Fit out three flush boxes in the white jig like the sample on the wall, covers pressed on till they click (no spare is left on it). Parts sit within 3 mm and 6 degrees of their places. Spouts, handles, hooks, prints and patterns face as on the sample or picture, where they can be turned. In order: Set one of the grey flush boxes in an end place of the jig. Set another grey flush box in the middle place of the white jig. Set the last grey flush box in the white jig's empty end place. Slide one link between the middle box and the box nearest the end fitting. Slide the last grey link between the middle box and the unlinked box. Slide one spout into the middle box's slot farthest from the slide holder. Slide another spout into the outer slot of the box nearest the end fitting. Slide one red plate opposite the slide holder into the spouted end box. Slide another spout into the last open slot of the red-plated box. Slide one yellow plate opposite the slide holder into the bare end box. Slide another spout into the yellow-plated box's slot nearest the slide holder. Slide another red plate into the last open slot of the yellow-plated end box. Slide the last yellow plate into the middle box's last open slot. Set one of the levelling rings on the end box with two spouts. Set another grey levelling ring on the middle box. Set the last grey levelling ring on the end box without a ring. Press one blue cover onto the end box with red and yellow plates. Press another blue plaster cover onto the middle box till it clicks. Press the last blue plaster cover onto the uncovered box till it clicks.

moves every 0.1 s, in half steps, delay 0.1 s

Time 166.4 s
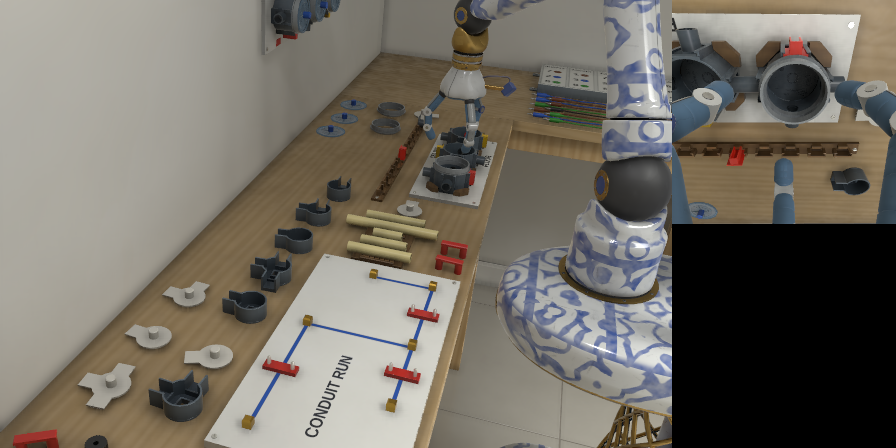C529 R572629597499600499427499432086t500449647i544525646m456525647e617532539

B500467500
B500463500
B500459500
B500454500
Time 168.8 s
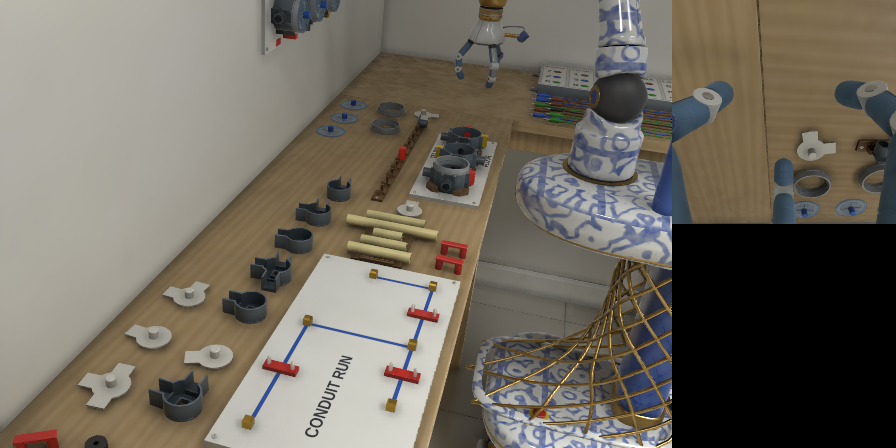C529 R605629706499600499427499432086t500449647i544525646m456525647e650532647

hold
hold
hold
hold
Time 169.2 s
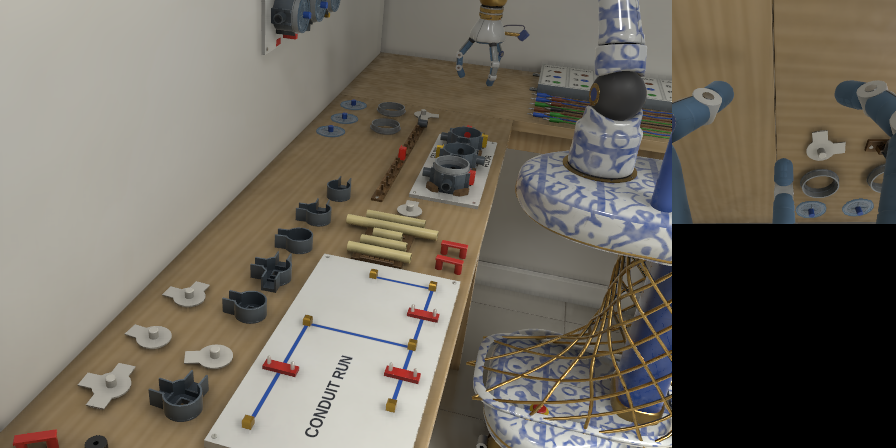C529 R605629707499600499427499432086t500449647i544525646m456525647e651532648

hold
hold
R470502484t500499500i501501500m499501500
R440506468t500498500
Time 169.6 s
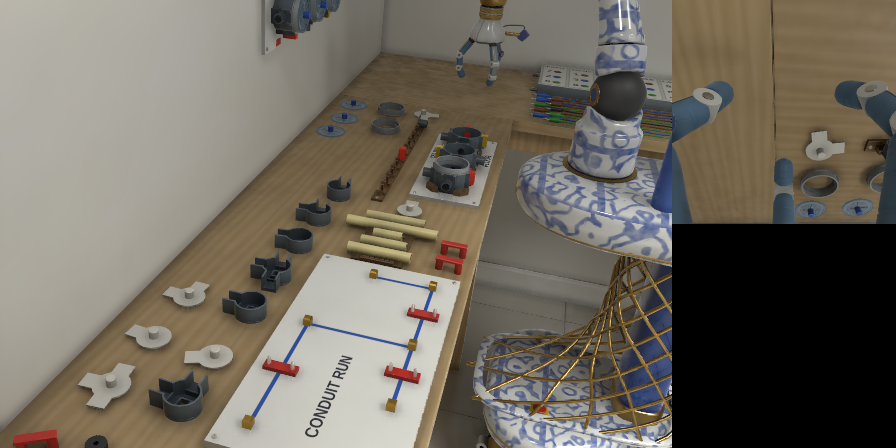C529 R604629706499600499426499432086t500449647i544526646m455525647e650532648

R410510454
R397512449
R387514443
R385512441i501500500
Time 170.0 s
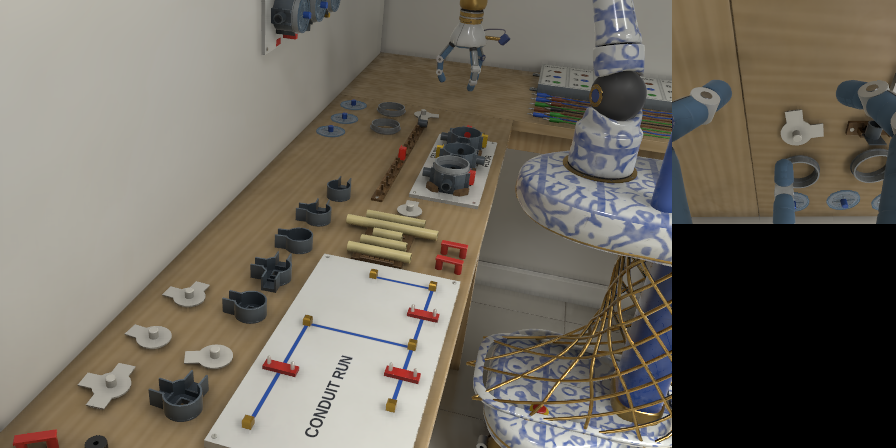C529 R586631697500600499426499432089t500447647i545526646m455526647e641535650

R387512443502500502500
R387512443
R387514443
R389516444
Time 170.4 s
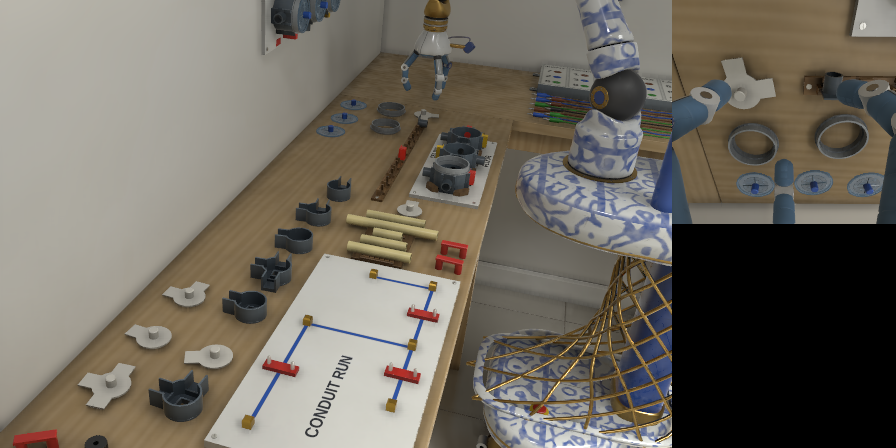C529 R559634682500600500426500432089t500447647i546526646m455526647e627540651

R401526450
R415540457
R449552474
R481554490
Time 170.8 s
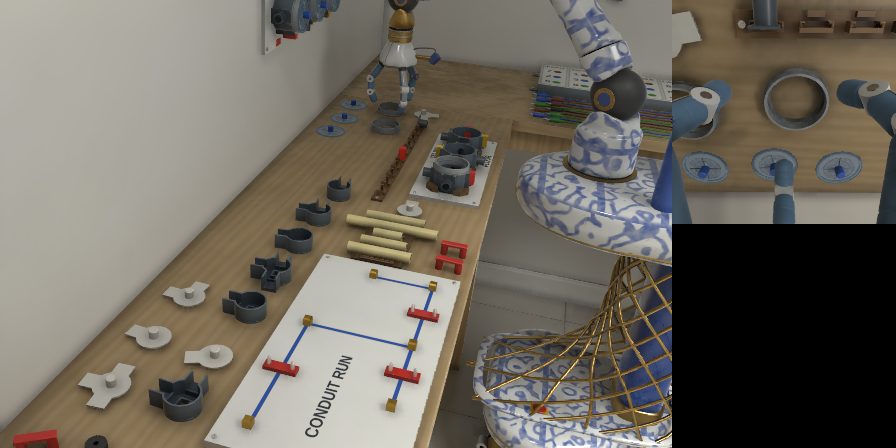C529 R542642673500600500426500432089t500447647i546526646m455526647e614548652

R498536498
hold
hold
hold
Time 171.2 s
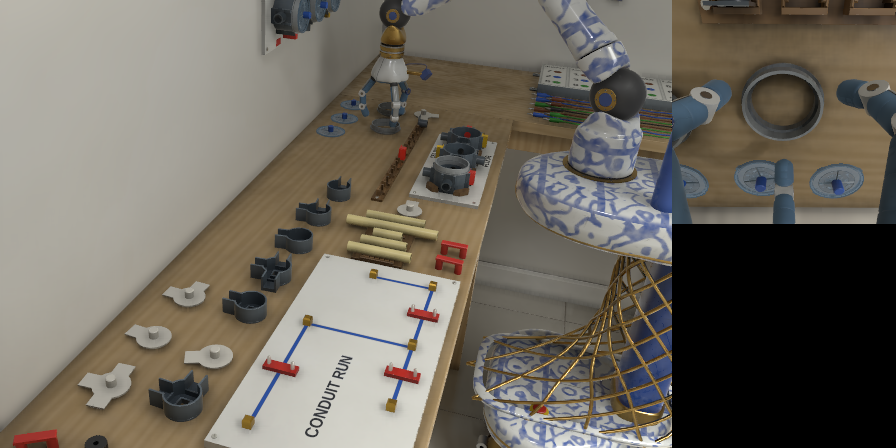C529 R542647673499600500426500432089t500447647i546526646m455526647e613550653

hold
R502522502t500502500i497499500m502499500
R503542503t500505500i495498500m504498500
R500534502
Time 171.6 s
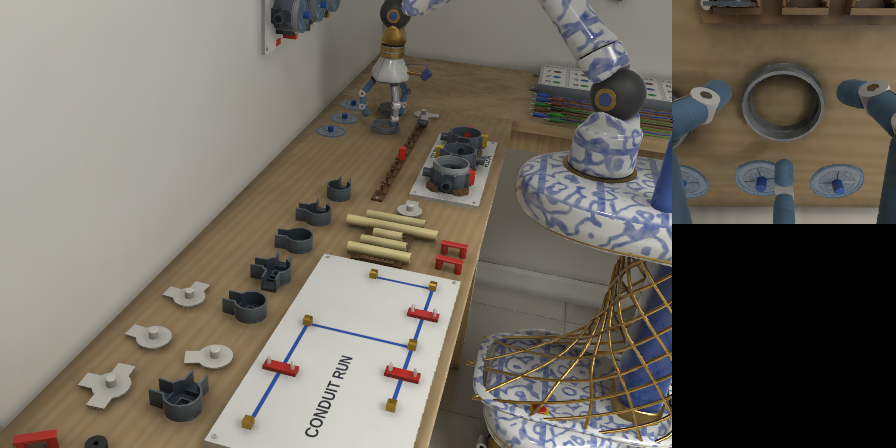C529 R542650673499600500426499432087t500448647i545526646m455526647e612551654

Rt500505500i496497501m504498500
Rt500505500i496497500m504497500
Rt500505500i496497500m504497500
Rt500505500i496498500m504497500
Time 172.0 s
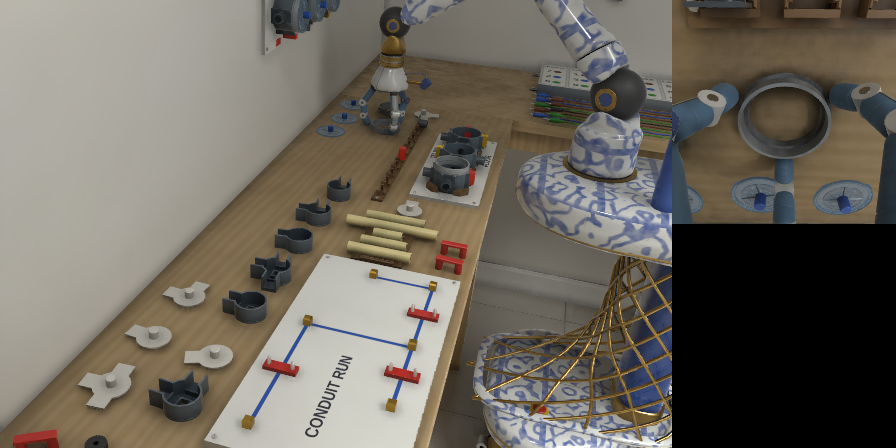C529 R542653673499600500426499432074t500455647i539522647m461523647e612552654

Rt500505500i496498500m505498500
Rt500505500i496498500m505498500
Rt500502500i498499500m502499500
Rt500506498i492495498m508495498
Rt500511497i485491496m514491496
